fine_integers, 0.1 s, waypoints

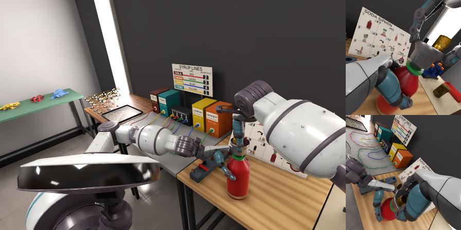R 688 -4 1134, -3 0 -100, 81 58 -3, 65, tips 22 13 153, 30 98 155, 6 99 155. L 688 -10 987, 0 -87 -49, -100 -1 1, 84, tips 21 -6 153, 30 -109 155, 5 -112 154. Base. Camera 117 -340 1577, 55 72 -43, 76 -65 -11
68815,-400,113416,-14226,-27682,259,6546,2195,1300,15328,3044,9843,15451,595,9929,15453,68792,-1043,98693,15839,-15707,9169,8398,2102,-592,15324,2958,-10877,15464,541,-11184,15449,0,0,0

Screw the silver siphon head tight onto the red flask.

68870,-416,113658,-14291,-27780,206,5078,2296,4398,14928,2843,7840,15150,570,8783,15231,68829,-1048,98754,15937,-15729,9220,7011,2311,-3668,15111,2895,-8870,15365,568,-9869,15340,10,28,-2
